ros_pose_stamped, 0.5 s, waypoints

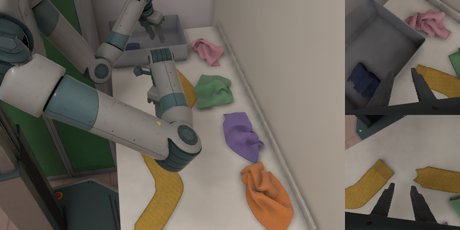R 466 -48 128, -1 -1 -100, 69 72 -1, 41. L 570 401 160, 29 18 -94, 63 -77 4, 45. Base. Camera 258 -855 1029, 20 65 -73, 95 -30 -1
right_pose: {position: {x: 0.4656, y: -0.0476, z: 0.1277}, orientation: {x: -0.372, y: -0.928, z: 0.004, w: 0.001}}
right_gripper: {position: 0.0410}
left_pose: {position: {x: 0.5703, y: 0.4008, z: 0.1599}, orientation: {x: -0.926, y: -0.334, z: -0.169, w: 0.037}}
left_gripper: {position: 0.0447}
base: {forward: 0.0000, left: 0.0000, turn_left: 0.000}

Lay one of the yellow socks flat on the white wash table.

right_pose: {position: {x: 0.5038, y: 0.0159, z: 0.0858}, orientation: {x: -0.380, y: -0.925, z: 0.002, w: -0.001}}
left_pose: {position: {x: 0.6009, y: 0.3410, z: 0.1042}, orientation: {x: -0.986, y: -0.132, z: -0.104, w: 0.014}}
left_gripper: {position: 0.0297}
base: {forward: 0.0000, left: -0.0001, turn_left: 0.000}
